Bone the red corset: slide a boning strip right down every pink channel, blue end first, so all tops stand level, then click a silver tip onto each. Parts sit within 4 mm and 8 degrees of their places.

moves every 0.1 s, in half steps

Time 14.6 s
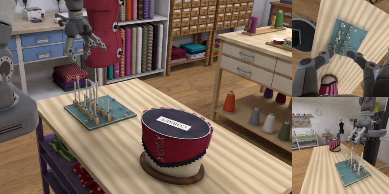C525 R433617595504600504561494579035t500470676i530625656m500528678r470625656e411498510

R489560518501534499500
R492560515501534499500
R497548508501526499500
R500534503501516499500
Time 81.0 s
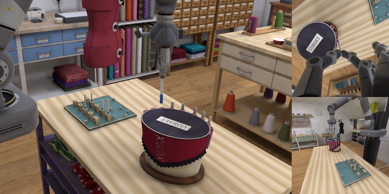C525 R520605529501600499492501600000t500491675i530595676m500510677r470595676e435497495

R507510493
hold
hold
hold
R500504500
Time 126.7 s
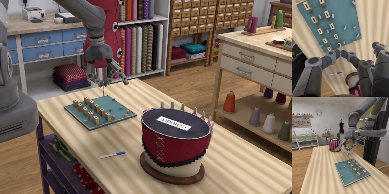C525 R461639581512599503597487520000t500489675i530595676m500509677r470595676e387515531

R557466420499534496500
R557466420499534496500
R557468420499534496500
R557468420499534496500e505490490
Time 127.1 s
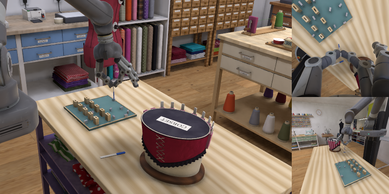C525 R474631563515599500599485494000t500489675i530595676m500509677r470595676e389509526

R558466421499534496500
R558466421497534494500
R558466421496534496500
R556468423497534497500
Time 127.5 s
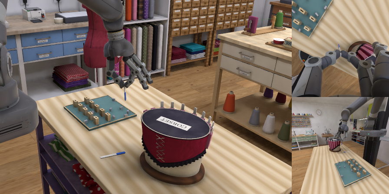C525 R485625547518598495594482472000t500489675i530595676m500509677r470595676e391507524

R556470423497536497500
R554470425496536496500
R549474435496534496500e512514516
R542480445497534494500e513520520
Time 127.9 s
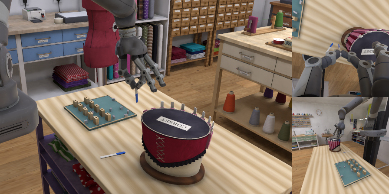C525 R497618529518598488581478445000t500489675i530595676m500509677r470595676e395508525

R539486448497528497500e518516516
R536492453497518497500e525510509
R527504464497510497500e521508508
R515512481499506499500e514508509
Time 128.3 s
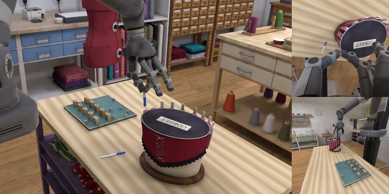C525 R504617520518597485573476436000t500489675i530595676m500509677r470595676e400511528

R504510493
hold
hold
hold
R500500500
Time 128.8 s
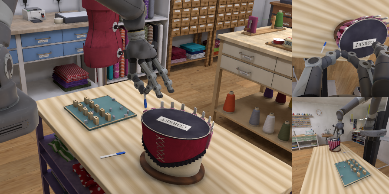C525 R504618520518597484572476435000t500489675i530595676m500509677r470595676e401511528

R500504500
R500506500
R500508500
R501510499
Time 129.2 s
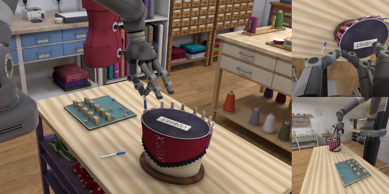C525 R504620520518597484572476435000t500489675i530595676m500509677r470595676e401512529

R501510499
R501508499
R501508499
R500508500501502501500
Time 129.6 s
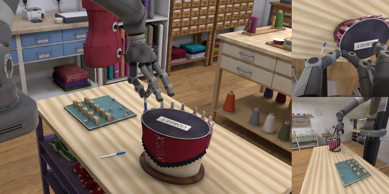C525 R504622520518597484572476435000t500489674i530595676m500509677r470595676e402513529

R500506500
R501502501500500500500
hold
hold
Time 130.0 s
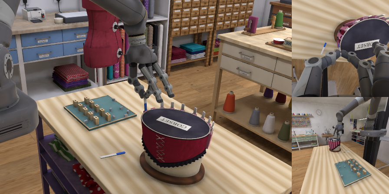C525 R504622520518597484572477435000t500489675i530595676m500509677r470595676e403513530

R501512499
R502528496
R504542496
R504546496
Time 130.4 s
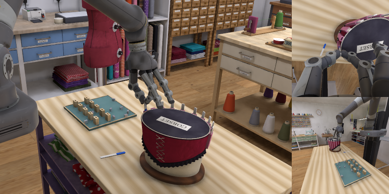C525 R505629519517597484572477435000t500489675i530595676m500509677r470595676e405515531

R503536497
R501522499
R500510497
hold
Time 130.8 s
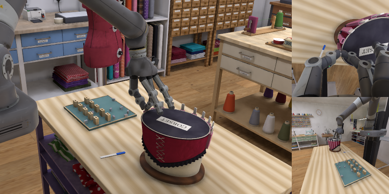C525 R505633519517597484572477435000t500489674i530595676m500509677r470595676e408517533

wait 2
R500500500t500510495m500483492
Rt500499500m500499500
R500498500t500498500m500501500
R500496500t500498500m500502500
R499488501t500497500m500503500
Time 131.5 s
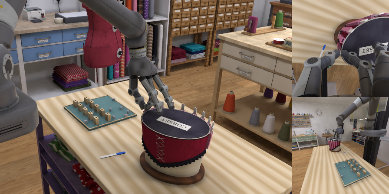C525 R505633519518597484572477435001t500487675i530595676m500511678r470595676e407517533

R499476501t500492500i500508496m500508500r500508496
R497456503t500486500i500517491m500514500r500517491
R497438503t500488501i500521487r500517490
R499432501i500518487r500516489
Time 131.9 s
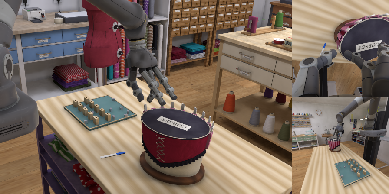C525 R505624519518597485572476435024t500476675i530612668m500523677r470609669e404513529

R500434500r500514490
R503450500i500508493e488488490
R501468499i500508493r500506495
R500486500
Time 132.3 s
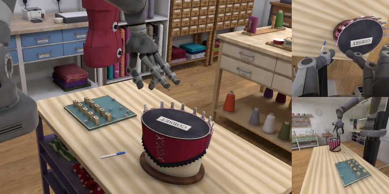C525 R505612519518597485572477434030t500473676i530618663m500526678r470623658e401509526

Ri500507494r500501498
Ri500503497r500504496
Ri500505496r500503497
Rt500499500r500505496
